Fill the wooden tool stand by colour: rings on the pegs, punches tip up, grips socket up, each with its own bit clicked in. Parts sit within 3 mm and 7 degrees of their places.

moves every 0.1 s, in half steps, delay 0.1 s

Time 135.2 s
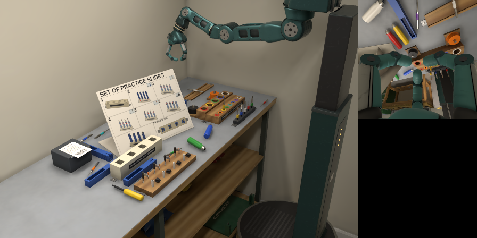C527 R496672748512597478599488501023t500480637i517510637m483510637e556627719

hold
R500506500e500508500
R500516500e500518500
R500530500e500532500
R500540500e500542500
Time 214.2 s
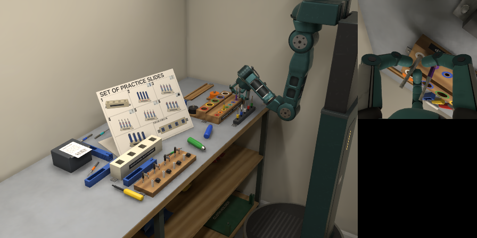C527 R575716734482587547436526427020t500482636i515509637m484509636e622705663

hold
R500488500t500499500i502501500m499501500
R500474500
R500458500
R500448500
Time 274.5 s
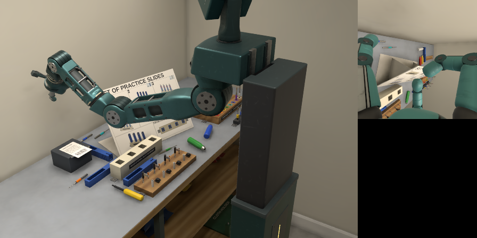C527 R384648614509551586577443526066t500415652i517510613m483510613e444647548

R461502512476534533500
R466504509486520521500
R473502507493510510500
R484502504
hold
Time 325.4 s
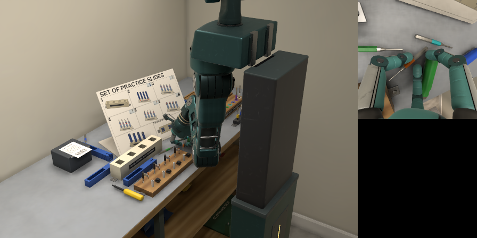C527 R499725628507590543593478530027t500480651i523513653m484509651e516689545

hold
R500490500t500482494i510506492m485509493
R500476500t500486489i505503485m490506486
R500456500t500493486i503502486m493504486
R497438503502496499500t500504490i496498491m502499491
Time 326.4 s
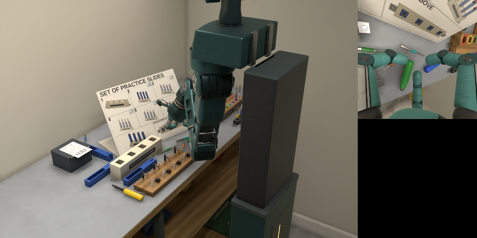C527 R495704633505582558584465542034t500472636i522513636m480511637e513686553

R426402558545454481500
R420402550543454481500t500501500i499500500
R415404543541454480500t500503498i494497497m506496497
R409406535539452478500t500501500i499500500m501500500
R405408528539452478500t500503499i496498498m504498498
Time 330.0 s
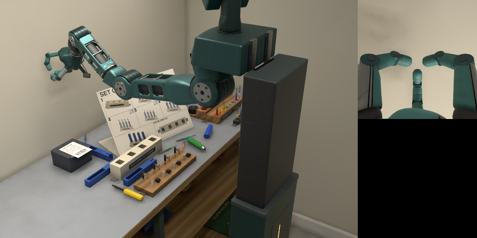C527 R367640620420559510457455421022t500480637i517510636m483510636e451631567

R499556502e502554499
R500550500e500550500
R500546500e500548500
R500544500e500548500
R500550500e500550500
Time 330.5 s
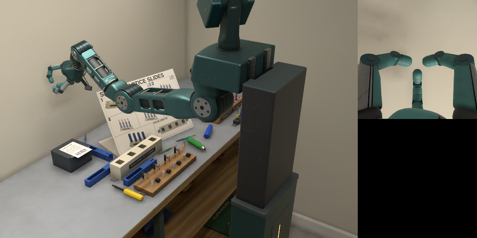C527 R367653620420559510457455422022t500480637i517510636m483510636e451645567

R500548500e500550500
R500548500e500550500
R500546500e500548500
R500546500e500548500
R500546500e500548500
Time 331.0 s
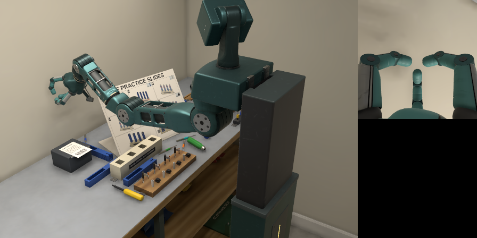C527 R367666620420559510457455422022t500480637i517510636m483510636e451657567

R500548500e500550500
R500548500e500548500
R500548500e500550500
R500548500e500550500
R500548500e500550500
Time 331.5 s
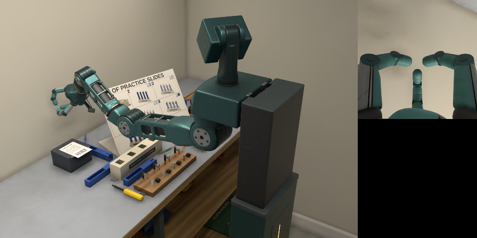C527 R367678620420559510457455422022t500480637i517510636m483510636e451670567

R500550500e500550500
R500548500e500548500
R500542500e500546500
R500532500e499538502
R500522500
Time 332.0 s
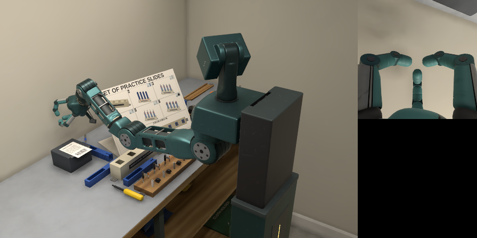C527 R367691620420559510457455422022t500480637i517510636m483510636e451682567

R500512500
hold
hold
hold
R498490493512490495500
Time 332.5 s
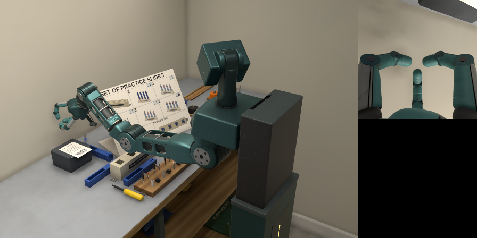C527 R367693620420559510457455422022t500480637i517510636m483510636e451685567

R495478488524478488500
R494472486536468481500
R494482490544464475500
R499502502546464467500
R506526516546466461500
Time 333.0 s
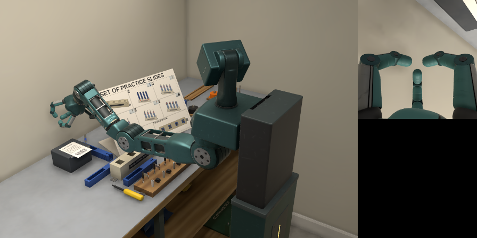C527 R366689618425565509468475409022t500480637i517510636m483510636e449683565

R520548533543472456500
R535562547541478451500
R549566561538480446500
R558564568536480444500
R558566568534476445500
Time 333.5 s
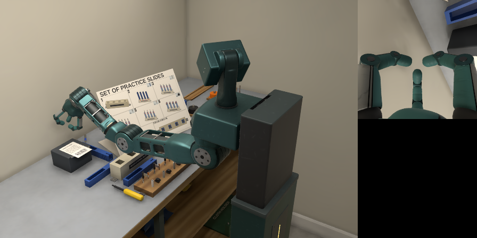C527 R373701628455586522496523403022t500480637i517510636m483510636e448683565

R547570561530472450500
R532566548526472459500
R516556533520476472500
R506534516510484486500
hold
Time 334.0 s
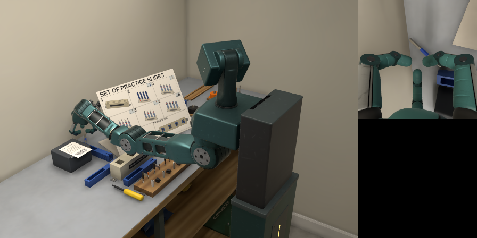C527 R384718642484591538530541414022t500480637i517510636m483510636e451686567

hold
hold
R498502499
R498506499500502500500
R500510500
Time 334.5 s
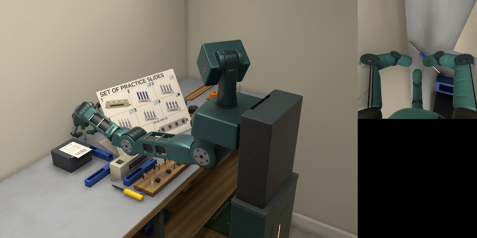C527 R384719643484591539533542415022t500480637i517510636m483510636e452687567

R500510500
R500512500
R500512500
R500514500
R500512500
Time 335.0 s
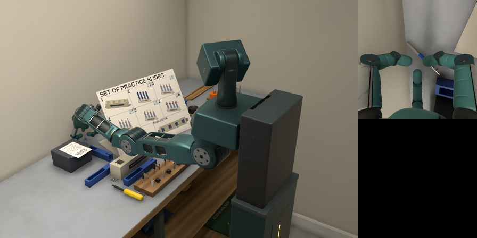C527 R384722643485591539533542415022t500480637i517510636m483510636e452688567

R500512500
R500512500
R500512500
R500512500
R500512500
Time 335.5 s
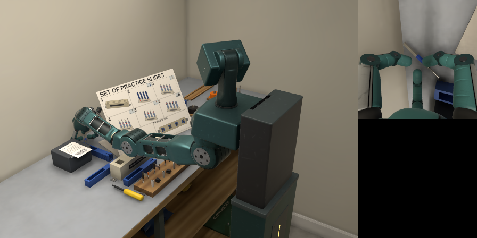C527 R384725643484591539533542415022t500480637i517510636m483510636e452689567

R500512500
R500512500
R500512500
R500512500
R500512500
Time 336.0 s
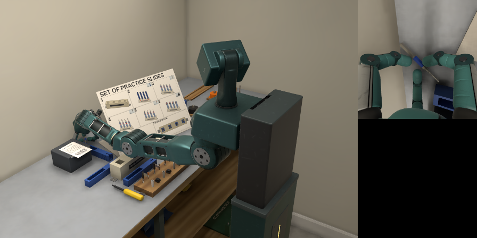C527 R384728643484591539533542415022t500480637i517510636m483510636e452690567

R501510498
R501510498
R500500500
Ri501501501m499501501
hold
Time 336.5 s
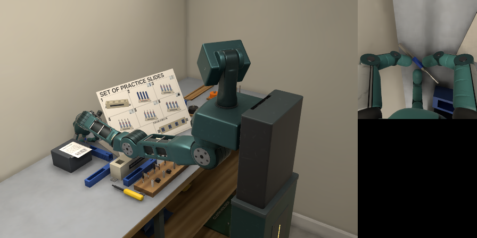C527 R384729643484591539533542415022t500480637i516509636m484509636e452690567

hold
R500502500
hold
Rt500502500i499500501m501500501
R500502500t500505500i496498501m504498501
Rt500505500m504498500
Rt500505500i496497500m505497500
Rt500504500i495497500m505497500
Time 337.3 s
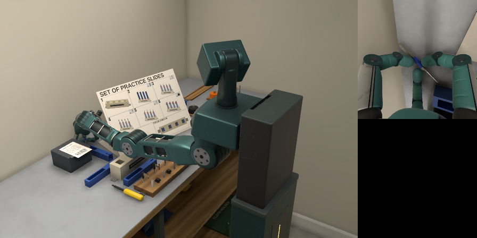C527 R384729643484591539533542415015t500484637i514508637m486508637e452690567

Rt500504500
Rt500504500i496497500m505497500
Rt500505500i500500499m501500499
Rt500505500
Rt500505500
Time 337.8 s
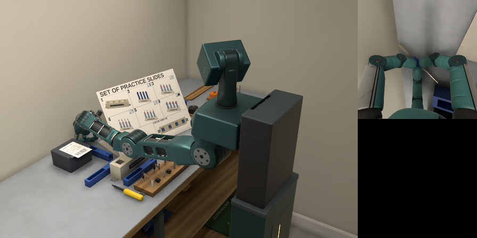C527 R384729643484591539533542415006t500491636i511507638m490506638e452690567

Rt500500499i497498498m503498498
Rt500501498i494496496m506496496
Rt500502497i491495494m509495494
Rt500503498i491495494
Rm509495494
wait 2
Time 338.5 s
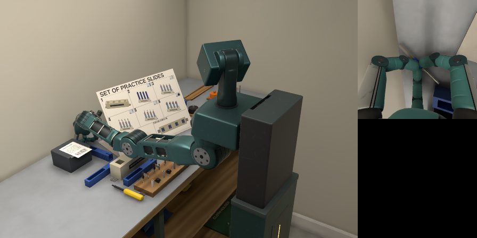C527 R384729643484591539533542415003t500494633i511506637m490506637e452690567

R500492500
R500482500502502499500
R500468500
R500454500
R500442500
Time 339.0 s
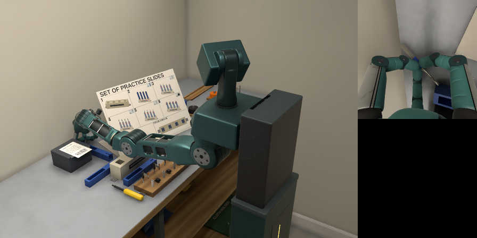C527 R384726643485591540532542415003t500495633i511506637m490506638e452689567

R502440501
R502460501
hold
hold
hold
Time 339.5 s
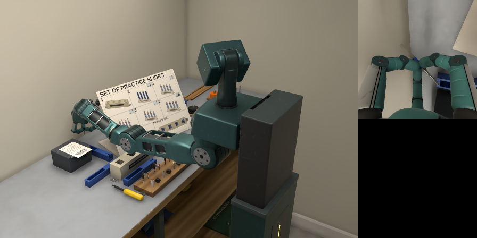C527 R385715643485591540532543415003t500495633i511506637m490506638e451685567

Rt500492506i495497496m505497496
Rt500502502
Rt500503502
Rt500503502
Rt500503502
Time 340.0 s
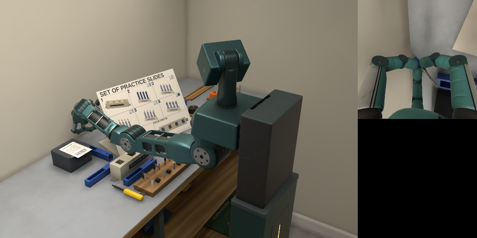C527 R385716643485591540532543415004t500494637i511507637m490506638e451685567

Rt500503502i496498498m503498498
Rt500503502
hold
Rt500497502
hold
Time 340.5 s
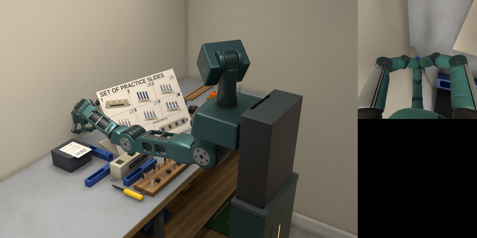C527 R385716643485591540532543415003t500496641i512507638m489506638e451685567

hold
R500482500t500508493i495497496m505497496
R500468500t500512491i492495494m508495494
R500472500t500512490i489494491m511493491
Rt500509493
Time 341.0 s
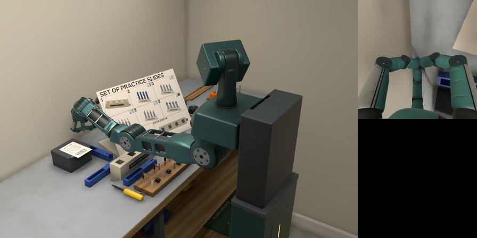C527 R384713643485591540532542415003t500497639i512507638m489506638e451683567

hold
hold
R500498500
R501492498e500496500
R501484498e500486500
R500476500e501476498
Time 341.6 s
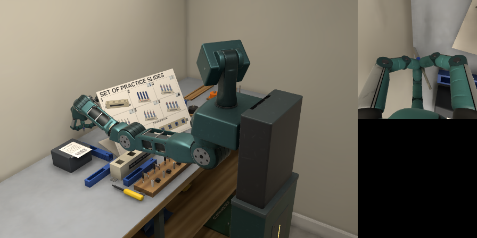C527 R385711643485591540532543415002t500497639i512507638m489506638e450682567

R500468500t500508494i488494491m512494490e500468500
R500462500i488495491m513494490e500464500
R500454500i488495491m513494490e500460500
R500456500t500507495i488495491m513494490e500460500
R500462500i488495491m513494490e500464500
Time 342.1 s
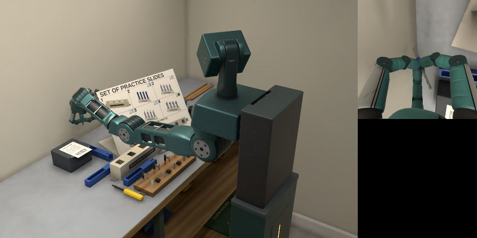C527 R384702643485590540532543415002t500497639i512507638m489506638e450674567

R500466500i488495491m513495490e502466499
R500462500i487495491m513495490e502464501
R500464500i487495490m513495490e502466501
R500466500i487495490m513495489e502466499
R500462500i487495490m514495489e502462499
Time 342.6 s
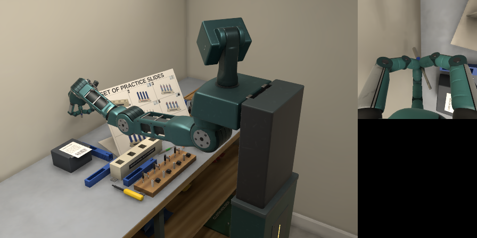C527 R384692643485590540532543415002t500497639i512507638m489506638e450665568

R500460500i487495490m514495489e500460500
R500462500t500506496i487495490m514495490e502462499
R500462500i487495490m514495490e502462499
R500460500i487495490m514495489e501460498
R500458500i487496490m514495489e501458498
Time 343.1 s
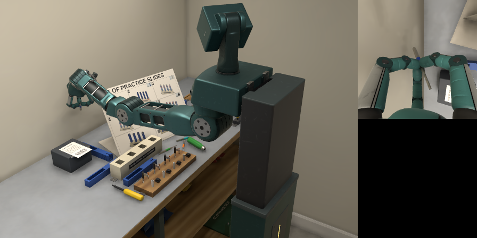C527 R384684643485590540532543415002t500497639i512507638m489506638e450655568

R500456500i487496489m514495489e502458499
R500456500i486496489m514495489e502458499
R501458498i486496490m514495489e500460500
R500460500i486496490m514495489e502460499
R500460500i486496490m514495489e500460500
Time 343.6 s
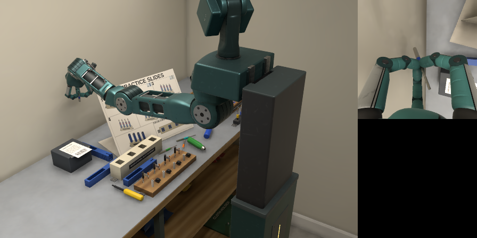C527 R384672643485590540532543415002t500497639i512507638m489506638e450644568

R500462500t500505497i486496490m514495489e502462501
R500462500i486496490m515495489e502462499
R500458500i486496490m515495489e501458498
R500456500i486496489m515495488e502458499
R500458500i486496489m515495488e502460499
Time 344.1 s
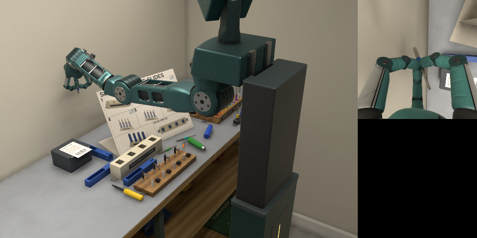C527 R384662643485590540532543415002t500497639i512507638m489506638e450634568

R500460500i486496489m515496488e502462499
R500458500i486496489m515496488e502460501
R500460500i486496489m515496488e502462499
R500462500i486496490m515496489e502462499
R500460500i486496490m515496489e502460499
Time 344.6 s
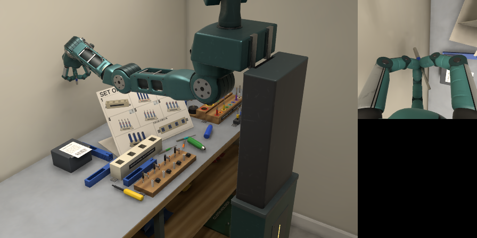C527 R384651643485590540532543415002t500497639i512507638m489506638e450623568

R500458500i486496489m515496488e502460499
R500460500i486496489m515496488e502462499
R500464500i486496490m515496489e502464499
R500462500i486496490m515496489e500462500
R500464500i486496490m515496489e502466499
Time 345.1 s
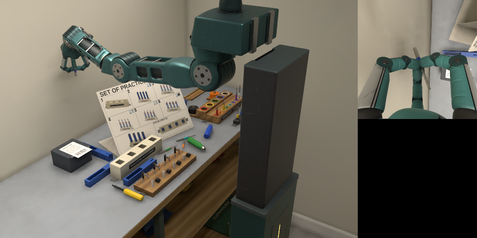C527 R384641643485590540532543415002t500497639i512507638m489506638e450613568

R501464498i486496489m515496488e500468500
R501466498i486496489m515496488e500468500
R500468500i486496490m515496489e502466499
R500474500i486496490m515496489e502468499
R500482500i486496490m515496489e502476499
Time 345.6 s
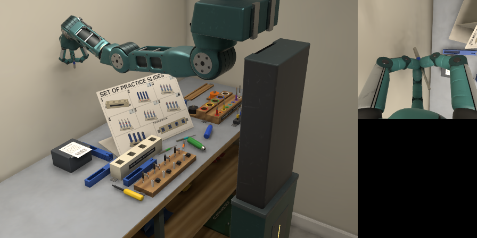C527 R384632643485590540532543415002t500497639i512507638m489506638e450605568

R500490500i486496490m515496489
Ri486496490m515496489
Ri486496490m515496489
Ri486496490m515496489
Ri486496490m515496489
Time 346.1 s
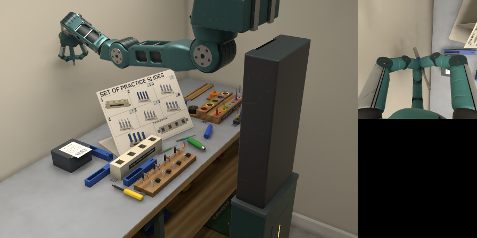C527 R384630643485591540532542415002t500497639i512507638m489506638e450601567

Ri486496490m515496489
R492500485497500503500i486496490m515496489
R476500458492500506500i486496490m515496489
R460506427485502510500i486496490m515496489
R449510401480504511500i486496490m515496489
R445516383478504513500i486496490m515496489
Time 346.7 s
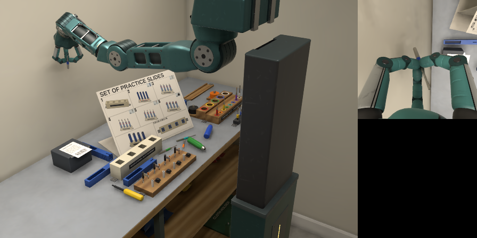C527 R380630635482592535530539413002t500497639i512507638m489506638e449603565

R447518375478504513500i486496490m515496489
R454522375476504510500i486496490m515496489
R460520377477504508500i486496490m515496489
R464522374475504508500i486496490m515496489
R469522371475504508500i486496490m515496489
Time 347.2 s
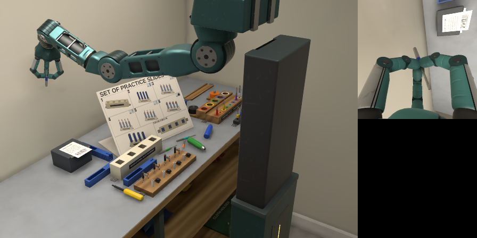C527 R366636601473595516523522405002t500497639i512507638m489506638e443608552

R476524371478506506500i486496490m515496489
R480524370478506504500i486496490m515496489
R486524370476504504500i486496490m515496489
R493524369476504504500i486496490m515496489
R498526371477506500500i486496490m515496489
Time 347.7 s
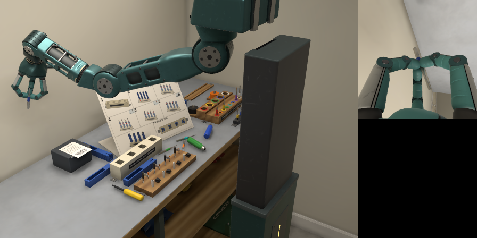C527 R360642567468595498518504402002t500497639i512507638m489506638e441615538

R505526371478506498500i486496490m515496489
R511528370478506498500i486496490m515496489
R517530370480506499500i486496490m515496489
R521530371480506497500i486496490m515496489
R529532373481506495500i486496490m515496489
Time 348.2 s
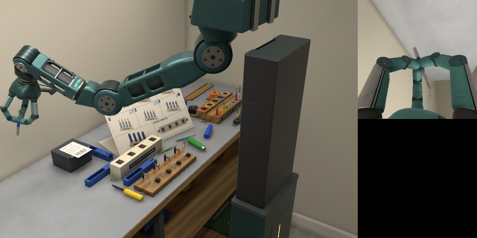C527 R363649533468593482512485402002t500497639i512507638m489506638e442623524

R536534377481506493500i486496490m515496489
R542536379484506491500i486496490m515496489
R542534393486504492500i486496490m515496489
R538532417490502493500i486496490m515496489
R527524447493502494500i486496490m515496489
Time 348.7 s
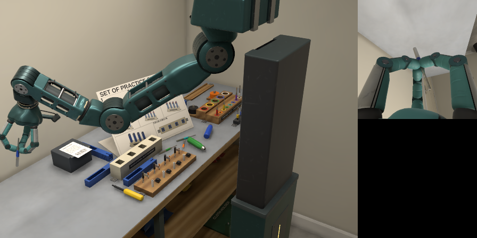C527 R371657504471591472506472404002t500497639i512507638m489506638e447631510

Ri486496490m515496489
R503502497498500499500i486496490m515496489
Ri486496490m515496489
Ri486496490m515496489
Ri486496490m515496489 B496500500
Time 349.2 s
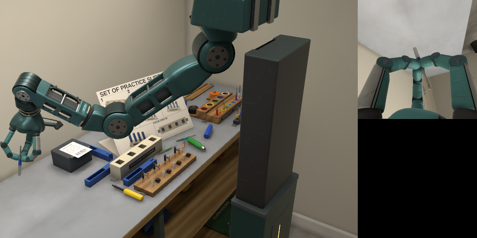C527 R375661497473591469505469405002t500497639i512507638m489506638e449634507

Ri486496490m515496489 B485500500
Ri486496490m515496489 B475500500
Ri486496490m515496489 B474500500
Ri486496490m515496489 B484500500
Ri486496490m515496489 B495500497
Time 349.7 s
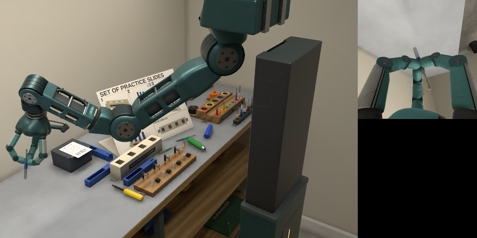C527 R382660492473591469505469405002t500497639i512507638m489506638e455634503

Ri486496490m515496489 B501500491
Ri486496490m515496489 B501500483
Ri486496490m515496489 B501500475
R504496499i486496490m515496489 B500500468
Ri486496490m515496489 B500500461
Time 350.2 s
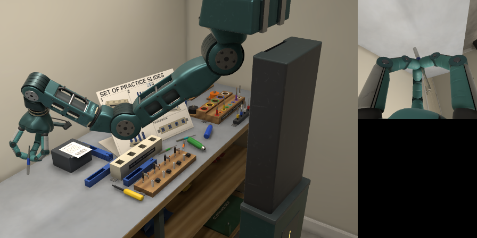C527 R381661501472591470499469405002t500497639i512507638m489506638e456634505

R506496500i486496490m515496489 B499500454
Ri486496490m515496489 B500500448
Ri486496490m515496489 B500500442
Ri486496490m515496489 B500500436
Ri486496490m515496489 B500500431
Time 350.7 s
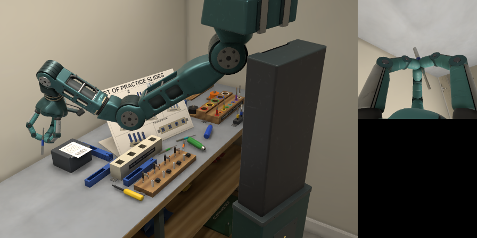C527 R384661529467591476483469407002t500497639i512507638m489506638e458634520

R504496499i486496490m515496489 B500500427
Ri486496490m515496489 B500500423
R501500502i486496490m515496489 B500500419
Ri486496490m515496489 B500500416
Ri486496490m515496489 B500500414
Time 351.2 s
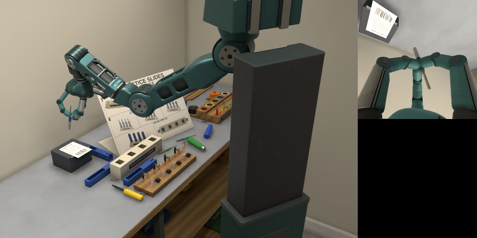C527 R398661571461591486458469415002t500497639i512507638m489506638e466634541

Ri486496490m515496489 B500500412
Ri486496490m515496489 B500500410
Ri486496490m515496489 B500500410
Ri486496490m515496489 B500500410
R500500500500502500500i486496490m515496489 B500500411
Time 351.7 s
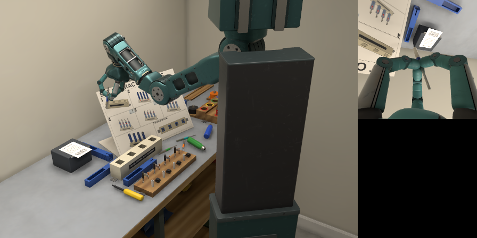C527 R427661612459591498434469432002t500497639i512507638m489506638e483634563

Ri486496490m515496489 B500500412
Ri486496490m515496489 B500500415
Ri486496490m515496489 B500500418
R501498498i486496490m515496489 B500500421
Ri486496490m515496489 B500500424
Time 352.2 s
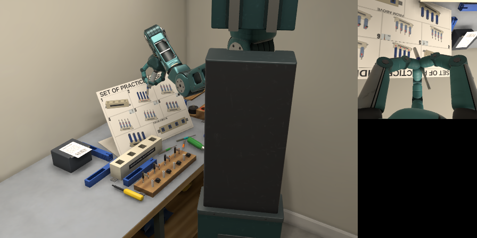C527 R466661641460591511416469456002t500497639i512507638m489506638e504634578

Ri486496490m515496489 B500500429
Ri486496490m515496489 B500500434
Ri486496490m515496489 B500500440
Ri486496490m515496489 B500500445
Ri486496490m515496489 B500500452
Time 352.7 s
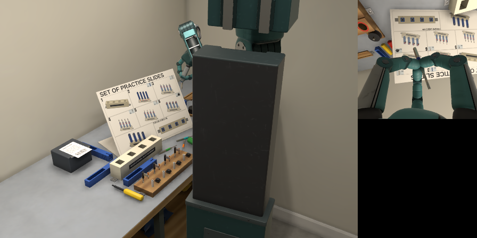C527 R502661655464591520408469477002t500497639i512507638m489506638e525634585

R498500499i486496490m515496489 B500500459
Ri486496490m515496489 B500500466
Ri486496490m515496489 B500500473
R498498499500498500500i486496490m515496489 B500500480
Ri486496490m515496489 B500500487
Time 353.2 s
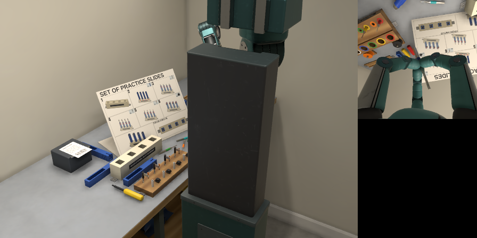C527 R522661659467591525406469489002t500497639i512507638m489506638e537634586

R496498499i486496490m515496489
R498500499i486496490m515496489
R498500499i486496490m515496489
Ri486496490m515496489
Ri486496490m515496489
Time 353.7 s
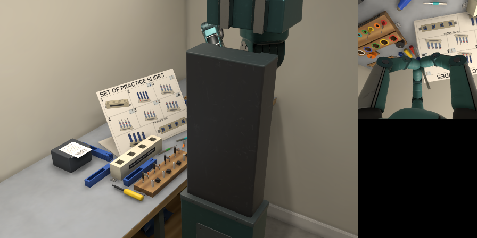C527 R524660659467591525406469490002t500497639i512507638m489506638e539634586

Ri486496490m515496489
Ri486496490m515496489
Ri486496490m515496489
Ri486496490m515496489
Ri486496490m515496489
Ri486496490m515496489
Ri486496490m515496489 B502500500
Ri486496490m515496489 B510500499
Ri486496490m515496489 B521500499
